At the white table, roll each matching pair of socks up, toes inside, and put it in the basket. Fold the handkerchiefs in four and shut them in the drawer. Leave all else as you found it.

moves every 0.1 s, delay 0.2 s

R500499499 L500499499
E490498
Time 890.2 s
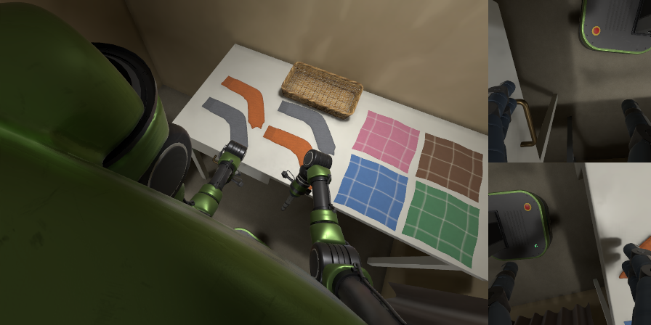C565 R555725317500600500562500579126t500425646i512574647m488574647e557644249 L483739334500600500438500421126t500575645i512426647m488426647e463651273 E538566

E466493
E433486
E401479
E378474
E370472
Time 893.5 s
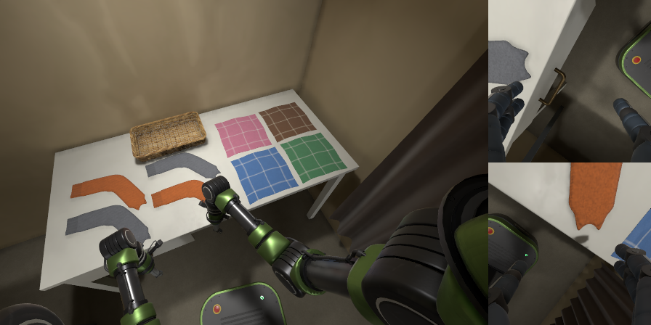C555 R483718336522595524542469585108t500438647i512564648m488564648e537651275 L410721294481596519572527437112t500565646i512435647m488435647e454653221 E488555

R508486501506521501500t500500498 L492489530502486499500t500494501i500505501m500505501
R507486500505521502500i500500498m500500498 L493488530502486498500t500503499i500500499m500500499
R506486498505521502500t500502500i500499500m500499500 L494488530502487498500t500498500i500501500m500501500
R505485497504521503500t500513502i500491502m500491502 L496487529501487498500t500502499i500500499m500500499
R505485496504521503500t500502500i500499500m500499500 L497486529501487498500t500497500i500502500m500502500
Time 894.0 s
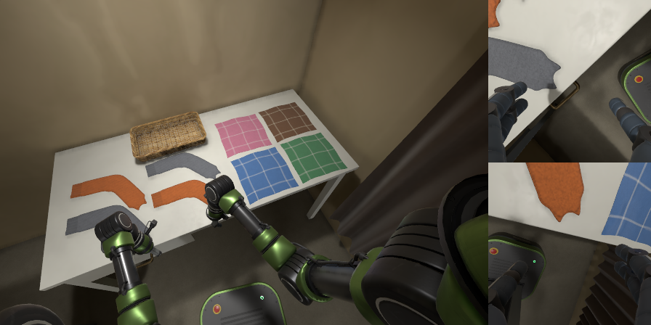C555 R487712337528593524568463564108t500438646i512563647m488563647e541652271 L406717308478596518585528455103t500560646i512440647m488440647e448654230 E488555

R505485496503521504500t500506501i500495501m500495501 L497485529501487497500t500488501i500509501m500509501
R504485495503521504500t500497499i500501499m500501499 L498484529501487497500t500500499i500500499m500500499
R504485494502521505500t500501500 L499483528500487496500t500495500i500505500m500505500
R503485494502521505500t500508500i500494501m500494501 L500483527500488496500t500504499i500500499m500500499
R503484494502521506500t500498499i500501499m500501499 L501482527500488496500t500498500i500501500m500501500
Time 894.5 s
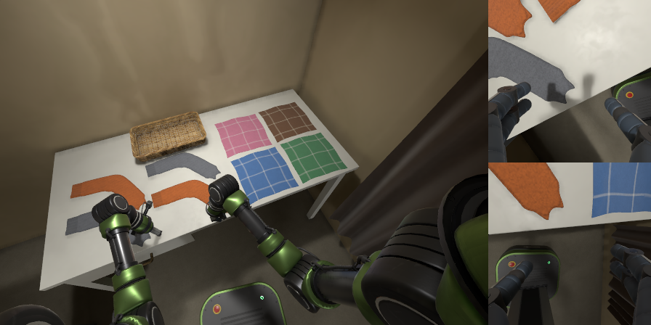C555 R489705335531593518586465536097t500444646i512559647m488559647e544653267 L405711321479597514593524474094t500555646i512443647m488443647e442654241 E488555

R502484493502521507500t500507500i500494500m500494500 L502481526500488495500t500501500i500501500m500501500
R501484492501521507500t500497499i500500499m500500499 L503480527500488495500t500497500i500502500m500502500
R500484492500521508500t500503500i500499500m500499500 L504479526499488495500t500499500
R499483492500520508500t500510499i500492500m500492500 L505478526499488495500t500495500i500504500m500504500
R498482492500520509500t500500499i500500499m500500499 L506478525498489494500t500499500i500502500m500502500
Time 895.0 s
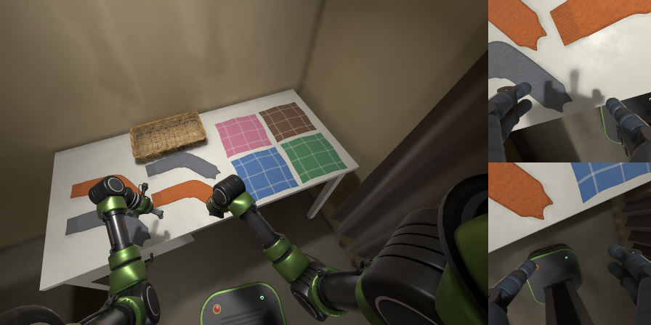C555 R489698332526596511596474504090t500448646i512555647m488555647e548654263 L405703333483598510598517492091t500554646i512446647m488446647e437652252 E488555

R498482492500519510500t500505500i500495500m500495500 L507477524498489493500t500496500i500503500m500503500
R497482492499519510500t500495500i500499500m500499500 L508476523498490493500t500491500i500508500m500508500
R497481492499518510500 L508476522498490494500t500499500i500501500m500501500
R496482492499517510500t500498500i500498500m500498500 L508476521498491494500t500494500i500506500m500506500
R497483493499515509500 L508479518498492495500t500504500i500499500m500499500
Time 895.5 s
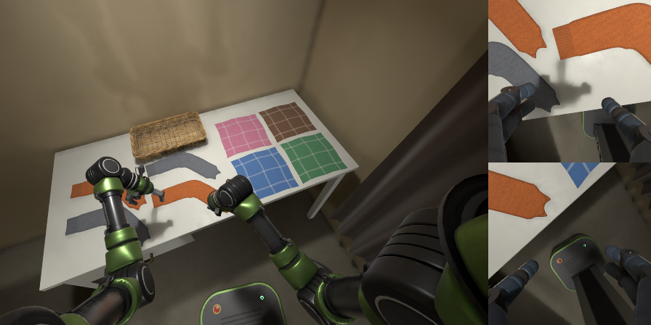C555 R487690328514599504596488475083t500451646i512551647m488551647e552654259 L408693345492600504599508509078t500547646i512452647m488452647e432649262 E488555

R497486494499513508500t500500499i500501500m500501500 L507482515498493495500
R498490495499509506500t500504500i500498500m500498500 L506486511499495496500
R498493496499506504500t500501500i500499500m500499500 L504490507499496497500
R499495497499504502500t500500501 L503494503
Rt500498500 L501496501
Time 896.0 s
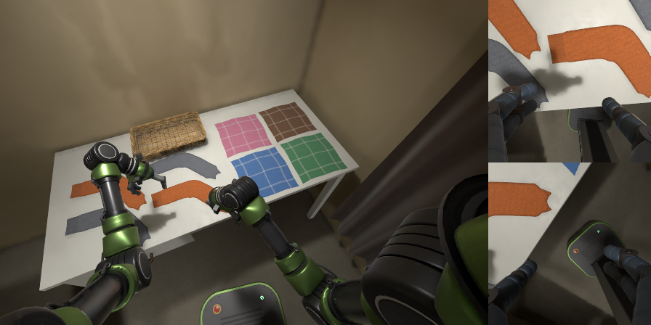C555 R485684326501600501590499456081t500451645i512550647m488550647e555654256 L411684352499600500598501520081t500550646i512452647m488452647e429645271 E488555

Rt500499500
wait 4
L501499499
R502499498 L502499498
hold
hold
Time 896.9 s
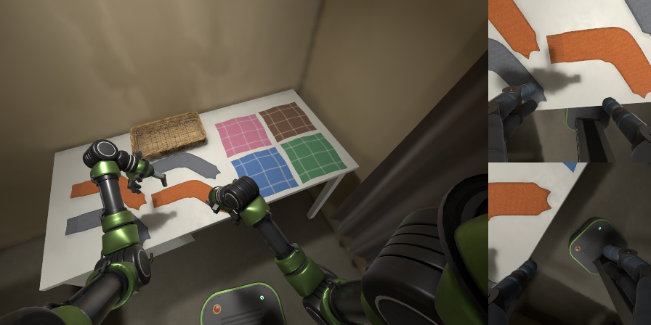C555 R485683325500600500588499453082t500450646i512549647m488549647e555654256 L411683353500600500598500521082t500550646i512451647m488451647e429644272 E488555

hold
hold
L500499499 B501502501
B506507502
B512514504
B518522507
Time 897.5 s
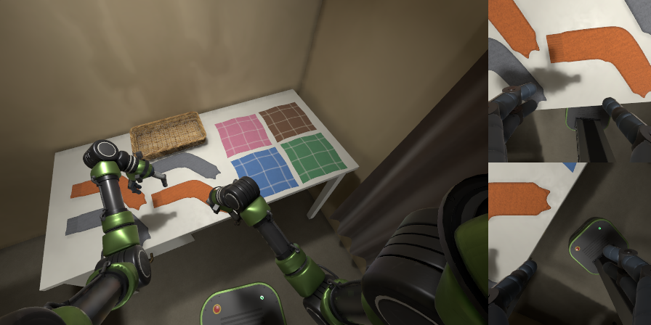C555 R485683325500600500588500453082t500450646i512549647m488549647e555654255 L411683353500600500598500521082t500550646i512451647m488451647e429644272 E488555

R496501502500500500500 B524529510
B529535511
R497500500 B533540513
B536545514
B539549516
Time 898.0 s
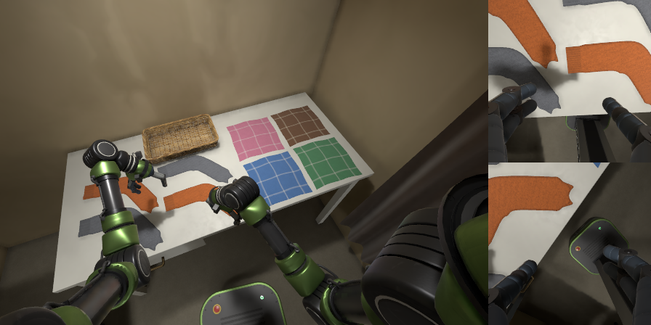C555 R485683326500600500588500453082t500450646i512549647m488549647e554654256 L411683353500600500598500521082t500550646i512451647m488451647e428644272 E488555

B541551516
B543552517
B543553517
B542552517
B541550516
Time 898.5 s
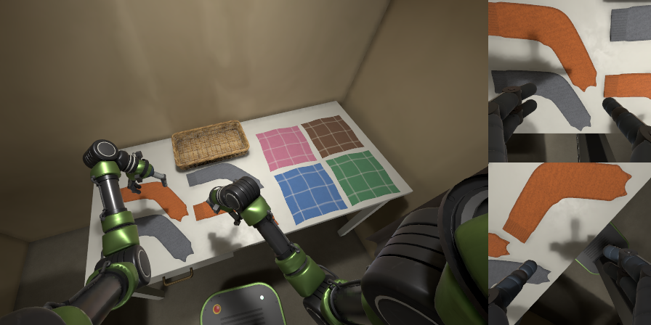C555 R485683325500600500588500453082t500450646i512549647m488549647e555654256 L411683353500600500598500521082t500550646i512451647m488451647e429644272 E488555

B539547515
B535544514
B531539513
B527533511
B522526508
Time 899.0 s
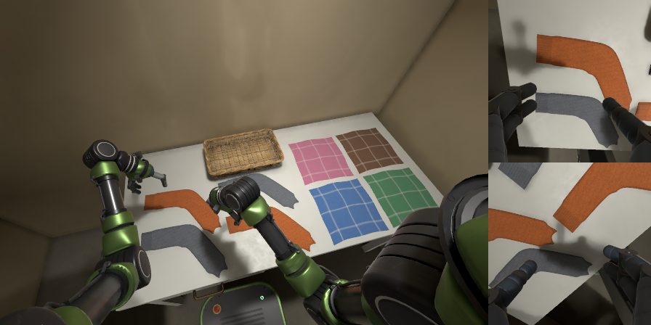C555 R486683325500600500588500453082t500450646i512549647m488549647e556654254 L412683352500600500598500521082t500550646i512451647m488451647e430644271 E488555

B516519506
B510512504
hold
hold
hold
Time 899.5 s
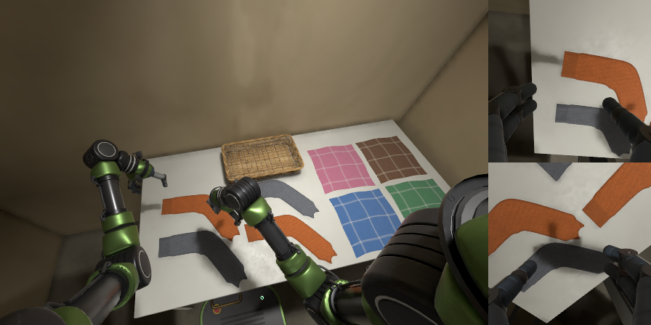C555 R486683325500600500588500453082t500450646i512549647m488549647e557654254 L413683352500600500598500521082t500550646i512451647m488451647e431645270 E488555

hold
hold
hold
R499502500 L499502500
R501507499e500508500 L501507499e500508500
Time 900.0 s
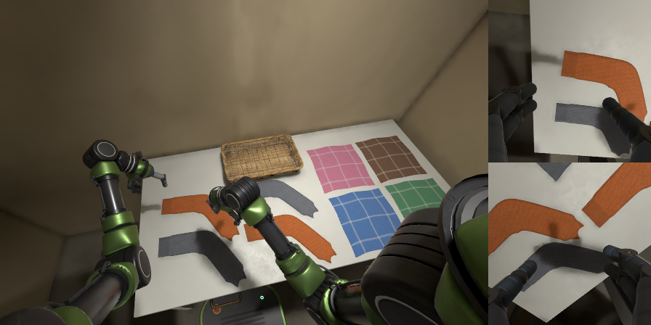C555 R485683325500600500588500453082t500450646i512549647m488549647e555654256 L411683353500600500598500521082t500550646i512451647m488451647e428644272 E488555

R502515498e500517500 L502515498e500517500
R502524498e500524500 L502523498e500524500
R501530499e500525499 L501529499e500525500
R500529499e500525500 L500528499e500525500
R500527500e500525500 L500527499e500525500
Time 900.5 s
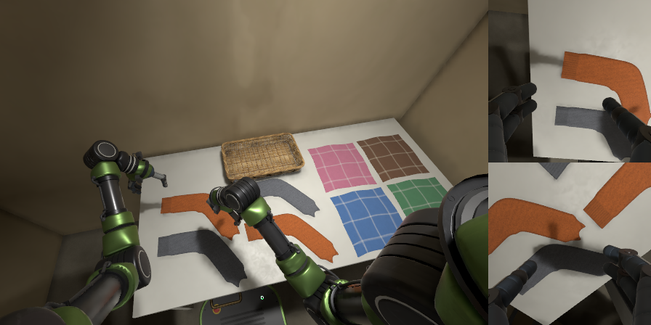C555 R485684325500600500588500453082t500450646i512549647m488549647e555654255 L412684353500600500598500521082t500550646i512451647m488451647e429645272 E488555

R500524499e500525501 L501524499e500525501
R501523499e499525501 L501523499e500524501
R501522499e499525501 L501522499e500524501
R501518499e498525502 L501517499e499524502
Re498517502 L501510499e499516502
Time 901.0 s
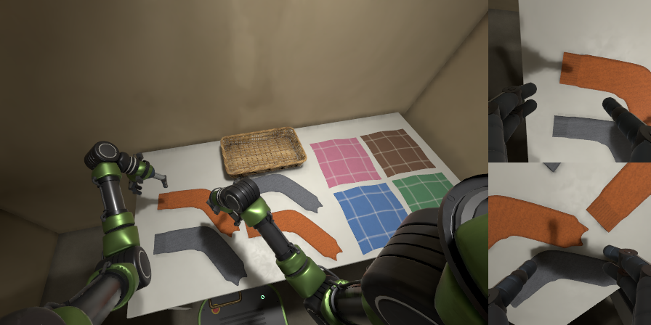C555 R485685325500600500588500453082t500450646i512549647m488549647e556654255 L412685353500600500598500521082t500550646i512451647m488451647e429645271 E488555

hold
hold
hold
R501501499
hold
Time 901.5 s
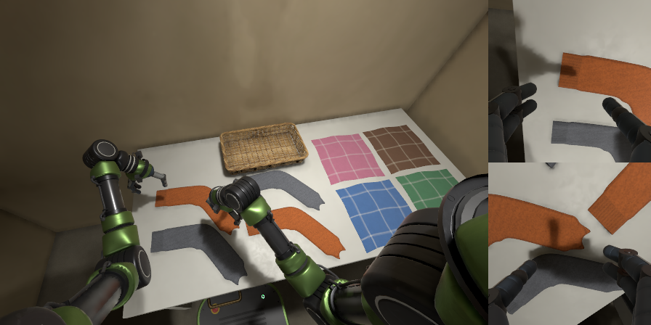C555 R485683325500600500588500453082t500450646i512549647m488549647e555654255 L412683353500600500598500521082t500550646i512451647m488451647e429644271 E488555

E502500
E513509
E529523
E539531
E532525
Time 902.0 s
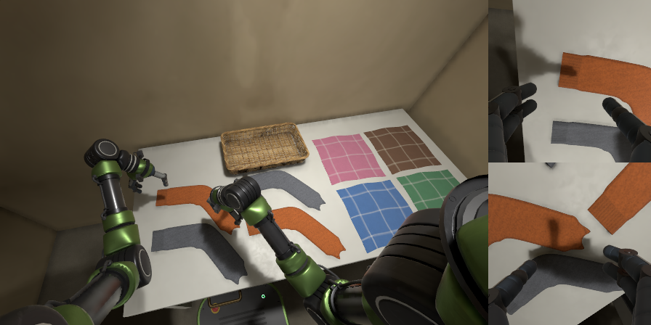C555 R487683326500600500588500452082t500450646i512549647m488549647e556654255 L413683354500600500598500520082t500550646i512451647m488451647e430644273 E489555

hold
hold
hold
hold
hold
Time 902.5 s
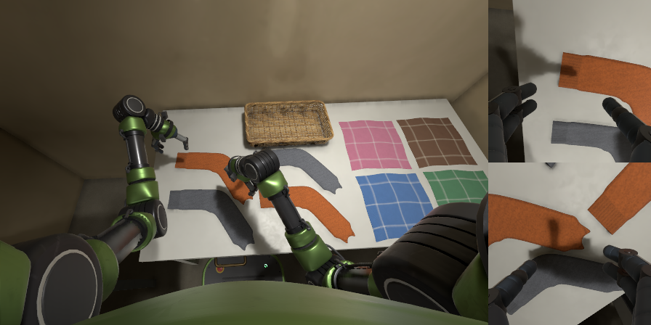C562 R500682329500600500580500440082t500450646i512549647m488549647e558652249 L431681368500600500600500506082t500550646i512451647m488451647e436643285 E497562

hold
L500500500
R500502499 L501502500t500498500i500501500m500501500
R500506500500501500500t500504500i500497500m500497500 L502506500500501500500t500497500i500503500m500503500
R499512502500502500500t500503500 L504511500t500499500
R499517503500503500500t500506500i500496500m500496500 L506517501500502500500t500497500i500503500m500503500
R498522504500504500500t500514499i500489500m500489500 L507522502500502500500t500488499i500510500m500510500
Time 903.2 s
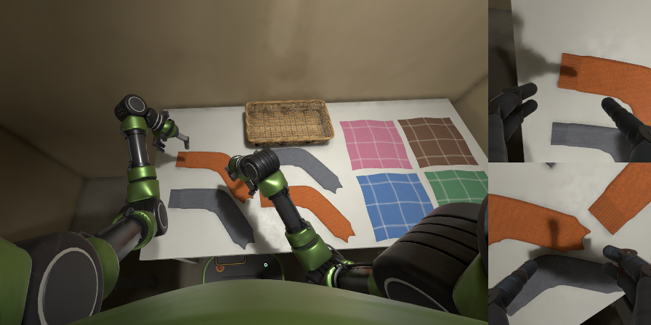C562 R500683329500600500579500439079t500452646i512548647m488548647e558652249 L432683368500600500600500505079t500549646i512453647m488453647e436643285 E497562

R498526505500505500500t500502500i500499500m500499500 L508525503500503500500t500497500i500503500m500503500
R498528506501505500500t500509499i500492499m500492499 L508527503501503500500t500497500i500503500m500503500
R498528506501505500500t500497500i500499500m500499500 L508527503501503500500
R497526505501505500500t500499500i500499500m500499500 L507526502501503500500
R498522504500504501500i500500501m500500501 L506522501t500496499i500504499m500504499
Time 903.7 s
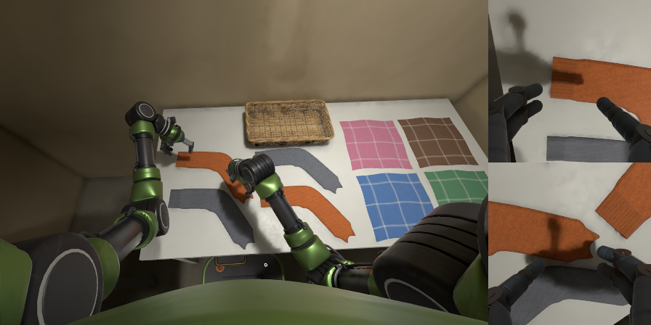C562 R499694332500600500575500434062t500461645i512541646m488541646e558652249 L435694369500600500600500501067t500543646i512459647m488459647e437643285 E497562

R498517503500503501500i500499500m500499500 L505517501500502500500t500498500i500501500m500501500
R499511501i500499500m500499500 L504510501t500495499i500504499m500504499
R500505500501501500500 L503505500t500501500i500499500m500499500
Lt500501500
R500500499
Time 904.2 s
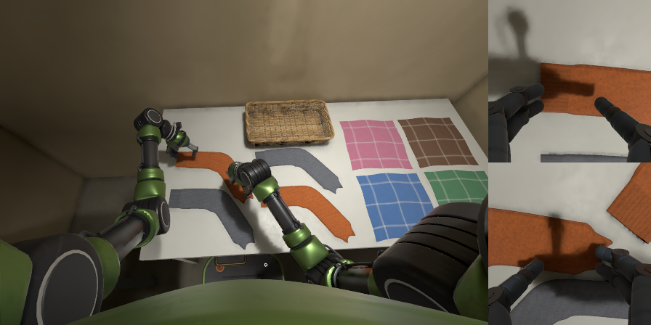C562 R498702334500600500572500430063t500459645i512540647m488540647e558652249 L437702370500600500600500498061t500539645i512461646m488461646e438642286 E497562

hold
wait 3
R501501500 L500500499
R500503500 L501502499
R499505500 L502504499
R499507500 L502507500
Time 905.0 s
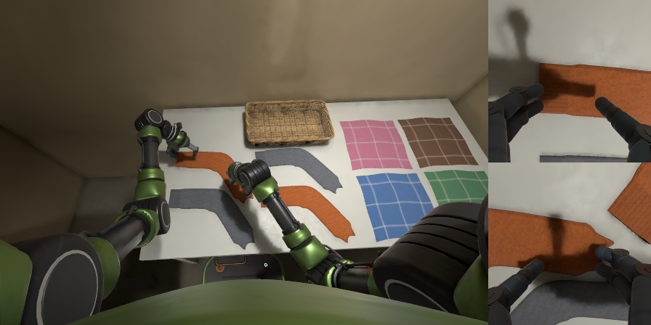C562 R498703334500600500572500430063t500459645i512540647m488540647e558652249 L437703370500600500600500498064t500541646i512460646m488460646e438642286 E497562

R498508501 L502509500
R498508501 L502508499
R499507501 L502507499
R500504500
R500502500 L501502499
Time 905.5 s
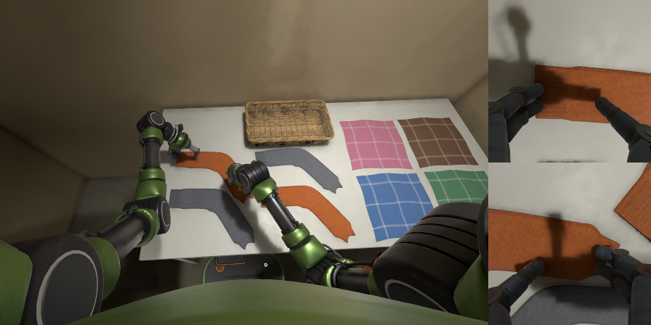C562 R497706334500600500572500430063t500459645i512540647m488540647e558652250 L438706371500600500600500498064t500541646i512460646m488460646e438642287 E497562

hold
hold
hold
R500501499 L501501499
R500502499 L501502499
hold
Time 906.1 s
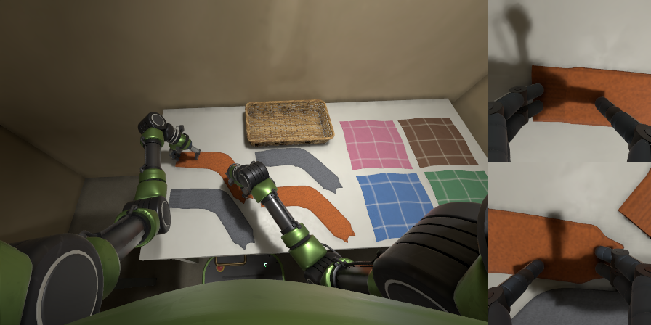C562 R497707335500600500572500430063t500459645i512540647m488540647e557652250 L438707371500600500600500498064t500541646i512460646m488460646e438642287 E497562

hold
R501500499
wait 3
R500500499 L500500499
R500501499 L500501499
hold
hold
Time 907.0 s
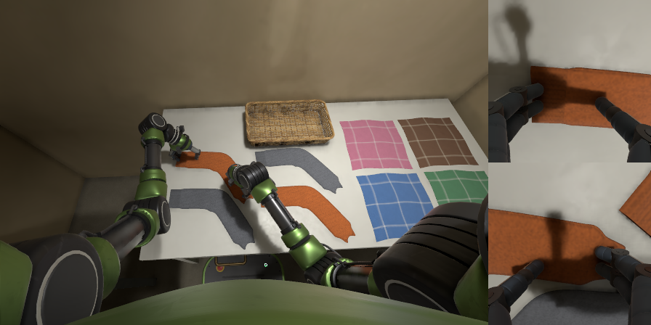C562 R497708335500600500572500430063t500459645i512540647m488540647e557652250 L438708371500600500600500498064t500541646i512460646m488460646e438642287 E497562

R501502499 L500501499
Ri500501500m500501500 L500502499
hold
R500502500 Li500500501m500500501
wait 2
R501502499
hold
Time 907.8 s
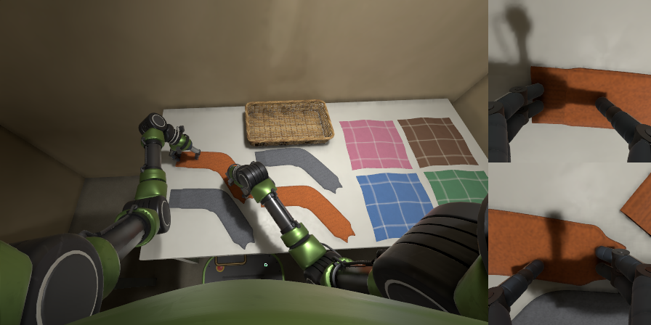C562 R497709335500600500572500430064t500459645i512540647m488540646e557652251 L438708371500600500600500498064t500541646i512460647m488460647e438642287 E497562

Rt500503500i500497500m500497500 Lt500497500i500503500m500502500
Rt500506500i500496500m500496500 Lt500494499i500504499m500504499
Rt500512498i500491499m500491499 Lt500488498i500509499m500509499
Rt500517497i500486498m500486498 L501502499t500483497i500513498m500514498
Rt500515497i500487498m500487498 Li500512499
Rt500509499i500491499m500491499 Lt500492499
Ri500495500m500495500 Lt500497500i500505500m500505500
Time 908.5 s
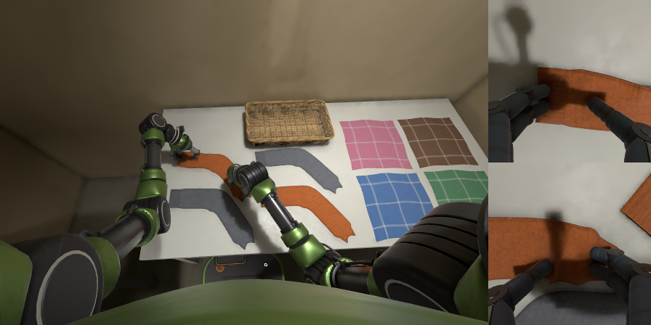C562 R497709335500600500572500430041t500472644i512530645m488531645e557652251 L438709371500600500600500498041t500528643i512469645m488470645e438642287 E497562

Rt500501501i500498501m500498501 Lt500499501m500502501
Rt500497501i500502501m500502501 Lt500503501i500499501m500498501
Rt500492502i500506502m500506502 Lt500507502i500494502m500494502
Rt500491502i500508502m500508502 Lt500508501i500492501m500492501
Rt500492501i500508501m500508501 Lt500508501i500492501m500492501
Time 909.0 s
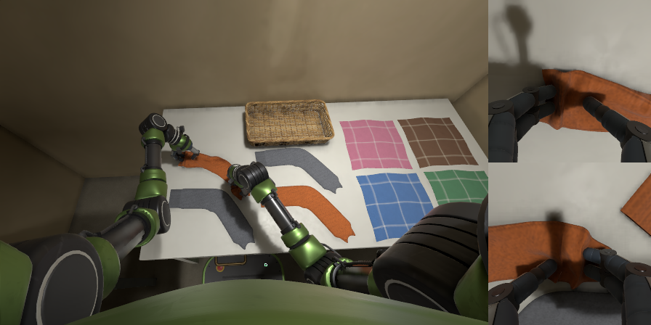C562 R497709335500600500572500430033t500475644i512525645m488525645e557652250 L438709371500600500600500498034t500526644i512475645m488475645e438642287 E497562

Rt500494501i500508501m500508501 Li500492501m500493501
Rt500496500m500507501 Lt500502500i500494501m500494501
Ri500505501 Li500495501m500495501
Rt500502499i500499500m500499500 Lt500498500i500500501m500500501
Rt500510498i500493499m500493499 Lt500492499i500507500m500507500
Rt500516496i500488498m500488498 Lt500486497i500512498m500512498
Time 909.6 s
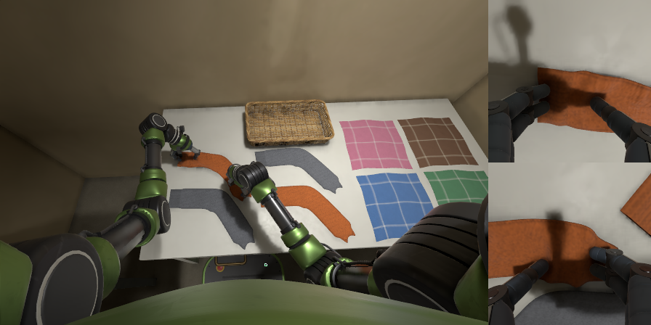C562 R497709335500600500572500430051t500465646i512533646m488533646e557652251 L438709371500600500600500498049t500534645i512467646m488468646e438642287 E497562

Rt500516496i500487498m500487498 Lt500484496i500514497m500514497
Rt500513497i500488498m500489498 Lt500486496i500512497m500512497
Rt500507499i500493499m500493499 Lt500493499i500507499m500507499
Rt500503501m500497501 Lt500498501i500502501m500502501
Rt500500501i500500501 Lt500501502
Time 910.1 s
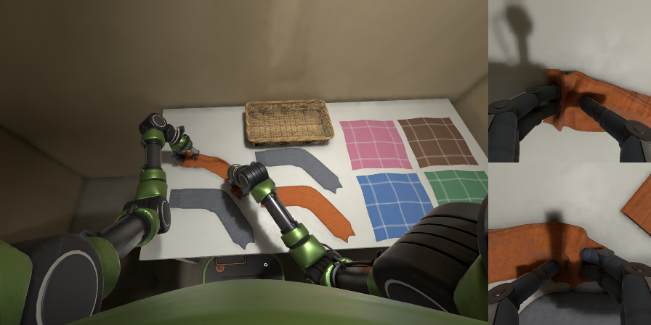C562 R497709335500600500572500430023t500480642i512520644m488520644e557652250 L438709371500600500600500498022t500519642i512480644m488481644e438642287 E497562

Rt500500501m500501501 Li500499502m500499502
Rt500500501i500501502m500501501 Lt500501501
Rt500501501i500500501 Lt500499500
Rt500506499i500497500m500497500 Lt500495499i500503500m500503500
Rt500511496i500493498m500493498 Lt500492498i500504499m500504499
Rt500513495i500491497m500491497 Lt500487496i500508498m500508498
Rt500512496i500492498m500492498 Lt500487496i500508498m500509498
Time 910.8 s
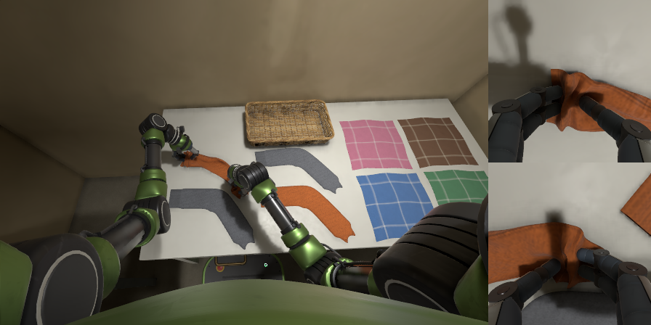C562 R497709335500600500572500430019t500481644i512517645m488517645e557652250 L438709371500600500600500498019t500520644i512483645m488483645e438642287 E497562

Ri500494499m500494499 Lt500489496i500508498
Rt500508498 Lt500491497i500506499m500506499
Ri500495499m500495499 Li500506499m500505499
Rt500508497i500495499 Lt500492497m500505498
Rt500509497i500494499m500494499 Li500506498m500506498
Ri500494498 Lt500491497i500506498
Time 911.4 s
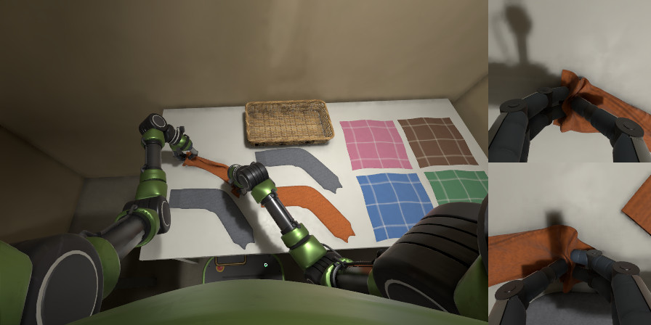C562 R497709335500600500572500430002t500490642i512508644m488508644e557652250 L438709371500600500600500498001t500510642i512492644m488493644e438642287 E497562

Rt500510496
Ri500493498m500494498
Rt500511496 Lt500491496i500507497m500506498
Rm500493498 Lt500490496
Ri500493497
Rt500512495m500492497
Ri500492497
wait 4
R500499500 L501499499
R499498500 L502498499
R498496502 L504496499
R497494503 L505494500
R496491504 L507490499i500508498
R495489504 L510488499m500507497
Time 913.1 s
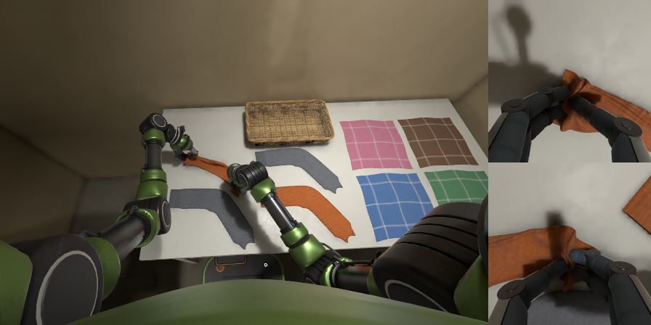C562 R496708335500600500572500430001t500490644i512508645m488508645e557652251 L439708370500600500600500498000t500509643i512491644m488493644e438642287 E497562

R494486505 L512485498i500508497
R495483506 L514484498t500490496
R497481505 L515482497
R500480503 L516480496i500508497
R505479500 L517478494m500508497
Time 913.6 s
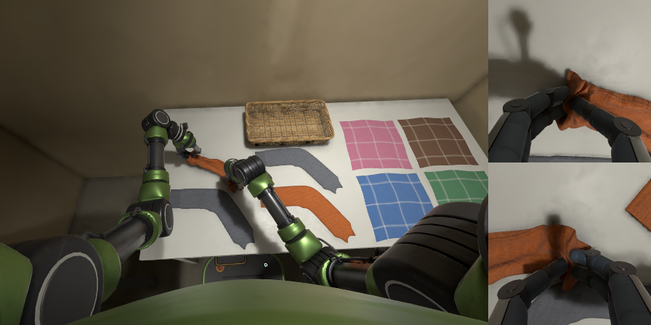C562 R494702338500600500572500430001t500490644i512508645m488508645e555652253 L444702370500600500600500498000t500509643i512492645m488493644e440643285 E497562

R509477498 L518477493
R513476496 L519476492
R516476494 L520476491
R519477492 L520476490
R522478491 L521477490
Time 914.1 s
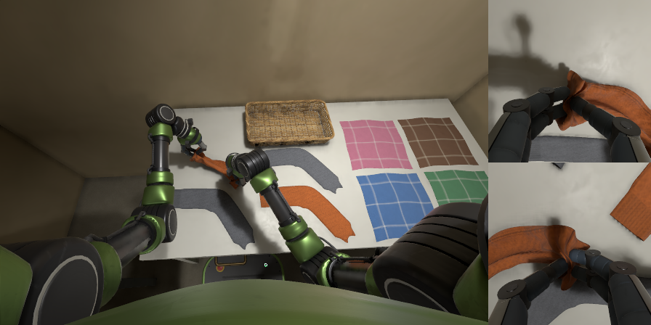C562 R497693338500600500572501430001t500490644i512508645m488508645e555652254 L452693368500600500600500498000t500508643i512492645m488492645e443644283 E497562

R525479491 L524479490
R528482491 L527483490
R531486491500499500500 L531487489500499500500
R534490491 L533490489
R537493490499499499500 L536493489500499500500
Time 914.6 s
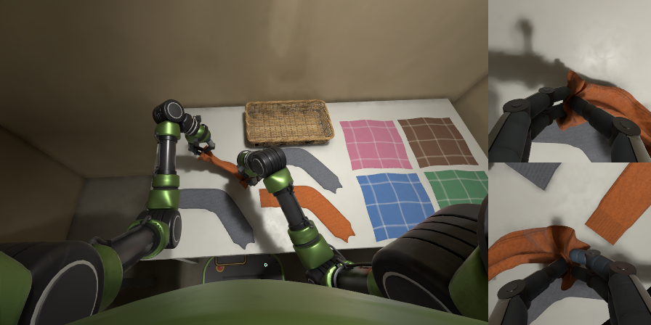C562 R508683334499600501572501430001t500490644i512508645m488508645e558652249 L462684364500600500600500498000t500508643i512492645m488492645e446646280 E497562

R539496490500499499500 L539495489500499500500
R541498490500498499500 L541497489500498500500
R543499490 L541499488
R543499491500498500500 L541499488
R543499491 L542499488500499499500
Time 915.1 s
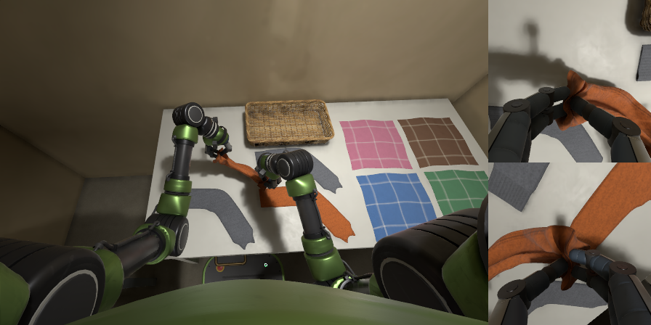C562 R525681330500600500573500432001t500490644i512508645m488508645e560652240 L479681359499600500600501500000t500508643i512492645m488492645e450647277 E497562

R543500490 L542499489500498499500
R543500490500499499500 L542500489
R543500490500498499500 L541500489
R543500491 L542499488500499500500
R543500491 L541499488500498500500
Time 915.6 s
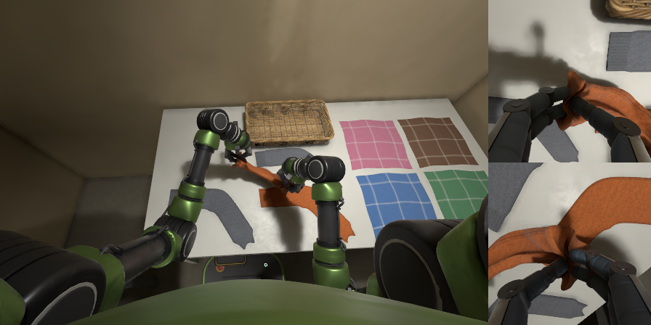C562 R544681327500600500574501433001t500490644i512508645m488508645e557651232 L498681354500600500600500502000t500508643i512492645m488492645e455647274 E497562

R543499490499498500500 L542499488
R543499490 L542499488501498499500
R543499490500498499500 L542500488
R542500491 L541500488
R542500491500499499500 L541499489500499500500
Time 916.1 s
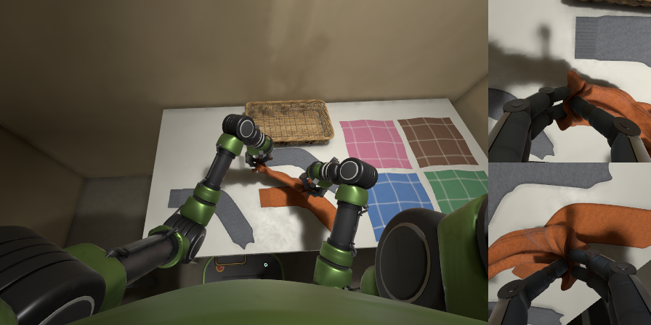C562 R564681323499600500576501435001t500490644i512508645m488508645e551650233 L517681349499600500600501505000t500508643i512492645m488492645e461646274 E497562

R541499491 L540499489500498499500
R540499491499498500500 L538499489
R537499491 L535500489500498499500
R533499492 L532499491
R526499493500499499500 L526499492
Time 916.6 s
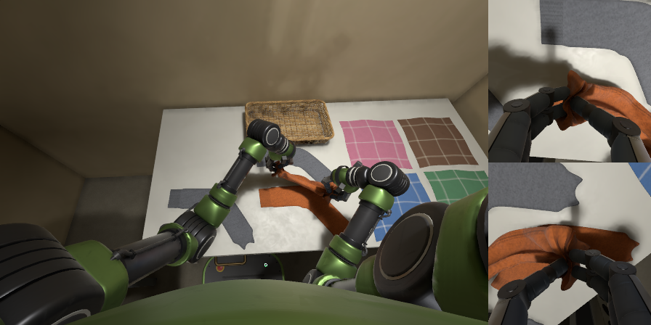C562 R583681319499600500578501437001t500490644i512508645m488508645e549651240 L535681345500600500600500507000t500508643i512492645m488492645e468645275 E497562

R520499495 L520499494
R514499496 L513499496
R509499497 L508499496
R504499498 L504499497
R502499499 L502499498
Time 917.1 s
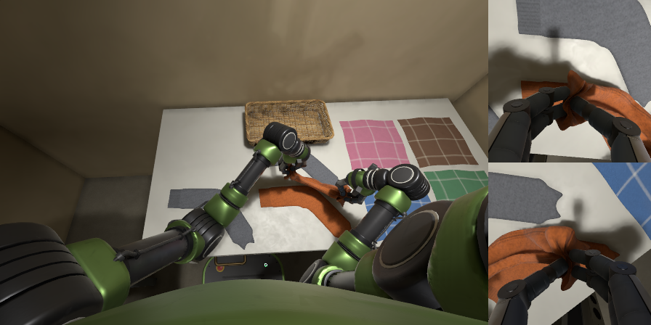C562 R593681317500600500578500438001t500490644i512508645m488508645e551652245 L546681342500600500600500508000t500508643i512492645m488492645e473643276 E497562

hold
hold
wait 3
R498499499 L498499499500499500500
hold
hold
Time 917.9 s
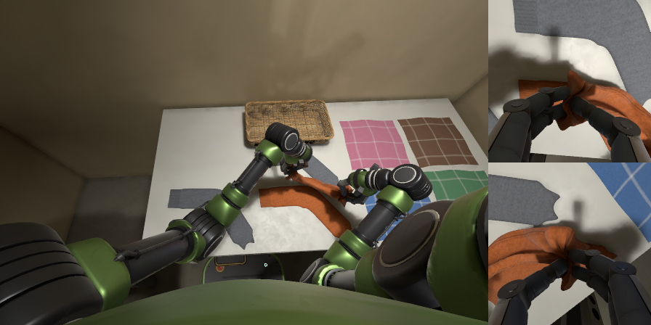C562 R594681317500600500578500438001t500490644i512508645m488508645e552652246 L547681342500600500600500508000t500508643i512492645m488492645e473643277 E497562

hold
L499500499
R499500498
R498501498 L498502498
R498503497 L498503497
R497506496 L497506496
R497510494 L497509494
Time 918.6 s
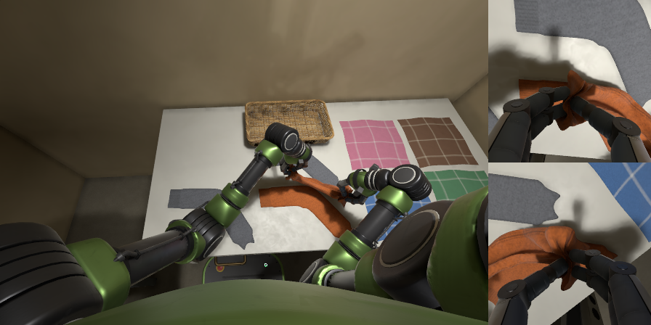C562 R594681316500600500578500438001t500490644i512508645m488508645e551652246 L546681342500600500600500509000t500508643i512492645m488492645e473643276 E497562

R496513493 L496514493
R495516492 L495516492
R495518491 L495518491
R495519490 L495518490
R494518490 L495518490
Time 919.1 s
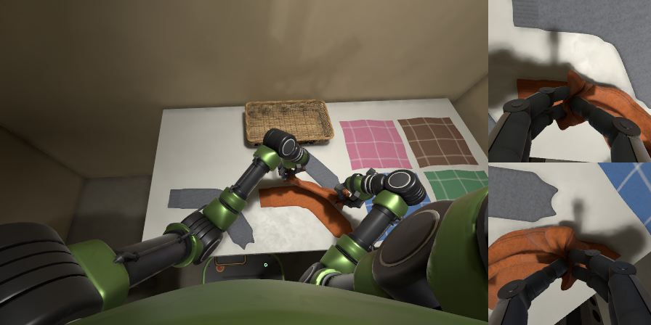C562 R593686314500600500578500438001t500490644i512508645m488508645e549652243 L545686340500600500600500509000t500508643i512492645m488492645e471644274 E497562

R494517490 L494517490
R494515489 L494516490
R495513490 L494514489
R494512489 L494512489
R494511490 L494511489
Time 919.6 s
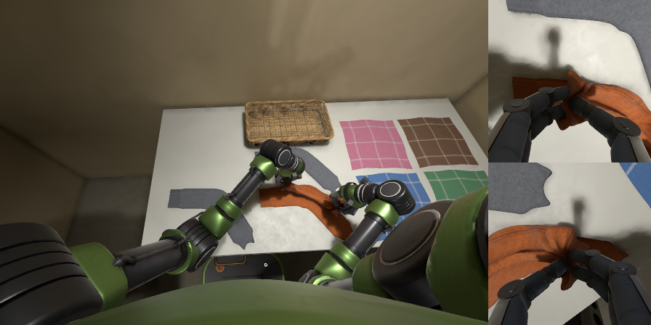C562 R591695310500600500578500438001t500490644i512508645m488508645e544651239 L543695336500600500600500509000t500508643i512492645m488492645e468646270 E497562

R494511489 L494510490
R494510489 L494510490
R494510490 L494510490
R494509491 L494510490
R495509491 L495509491
